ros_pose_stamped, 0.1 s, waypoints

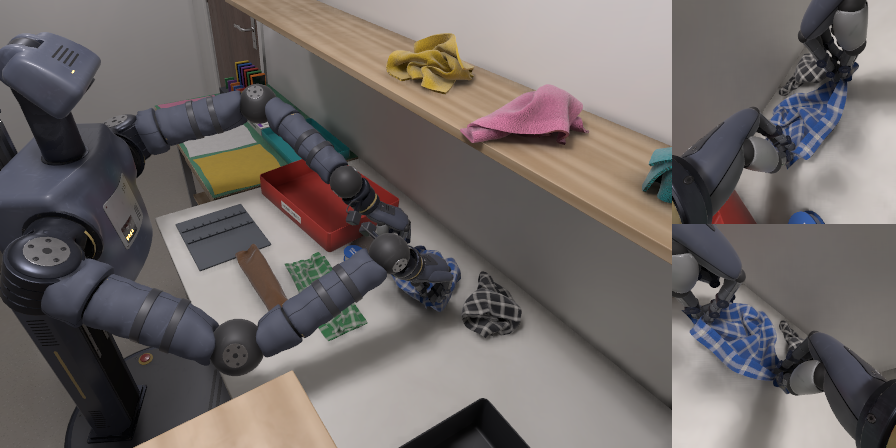R 748 -119 882, 11 6 -99, 89 43 13, 0, tips 13 42 124, 21 49 125, 3 50 125, -12 47 122, -27 49 110. L 708 28 871, 10 -2 -99, -98 15 -10, 0, tips 13 -38 125, 23 -49 125, 6 -50 125, -10 -43 56, -22 -42 51. Base. Camera 488 -759 1588, 7 78 -62, 100 -8 1
right_pose: {position: {x: 0.7484, y: -0.1194, z: 0.8822}, orientation: {x: 0.531, y: 0.845, z: 0.055, w: 0.033}}
right_gripper: {position: 0.0000}
right_thumb: {thumb_x: 0.0127, thumb_y: 0.0422, thumb_z: 0.1237}
right_index: {index_x: 0.0213, index_y: 0.0491, index_z: 0.1253}
right_middle: {middle_x: 0.0027, middle_y: 0.0501, middle_z: 0.1254}
right_ring: {ring_x: -0.0125, ring_y: 0.0469, ring_z: 0.1218}
right_little: {little_x: -0.0271, little_y: 0.0490, little_z: 0.1096}
left_pose: {position: {x: 0.7079, y: 0.0280, z: 0.8713}, orientation: {x: -0.650, y: 0.758, z: -0.040, w: 0.034}}
left_gripper: {position: 0.0000}
left_thumb: {thumb_x: 0.0133, thumb_y: -0.0376, thumb_z: 0.1247}
left_index: {index_x: 0.0234, index_y: -0.0487, index_z: 0.1252}
left_middle: {middle_x: 0.0063, middle_y: -0.0504, middle_z: 0.1255}
left_ring: {ring_x: -0.0098, ring_y: -0.0427, ring_z: 0.0556}
left_little: {little_x: -0.0217, little_y: -0.0416, little_z: 0.0509}
base: {forward: 0.0000, left: 0.0000, turn_left: 0.000}

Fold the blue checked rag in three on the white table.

right_pose: {position: {x: 0.7480, y: -0.1192, z: 0.8813}, orientation: {x: 0.535, y: 0.843, z: 0.050, w: 0.031}}
right_thumb: {thumb_x: 0.0193, thumb_y: 0.0757, thumb_z: 0.1052}
right_index: {index_x: 0.0185, index_y: 0.0291, index_z: 0.1149}
right_middle: {middle_x: 0.0047, middle_y: 0.0398, middle_z: 0.1200}
right_ring: {ring_x: -0.0124, ring_y: 0.0474, ring_z: 0.1218}
right_little: {little_x: -0.0270, little_y: 0.0490, little_z: 0.1096}
left_pose: {position: {x: 0.7044, y: 0.0328, z: 0.8795}, orientation: {x: -0.663, y: 0.746, z: -0.048, w: 0.045}}
left_thumb: {thumb_x: 0.0194, thumb_y: -0.0749, thumb_z: 0.1054}
left_index: {index_x: 0.0183, index_y: -0.0315, index_z: 0.1166}
left_middle: {middle_x: 0.0043, middle_y: -0.0335, middle_z: 0.1149}
left_ring: {ring_x: -0.0099, ring_y: -0.0423, ring_z: 0.0557}
left_little: {little_x: -0.0211, little_y: -0.0413, little_z: 0.0508}
base: {forward: 0.0000, left: 0.0000, turn_left: -0.001}
